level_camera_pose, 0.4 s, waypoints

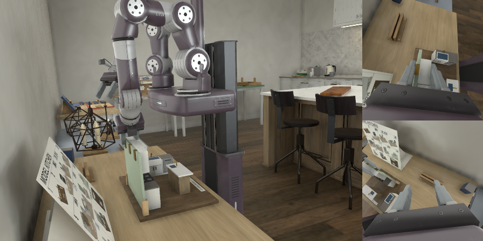R -370 115 1345, -33 74 -58, -88 -1 48, 58. L -213 261 1058, -20 75 63, 93 -5 36, 38. Base. Camera 1276, -1 19 98, 100 5 0
R407529586467574442412499548058 L447565515480575563593495536038 B500500500

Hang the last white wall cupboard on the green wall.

R407529586468574442412499548058 L447565514479575562593496536028
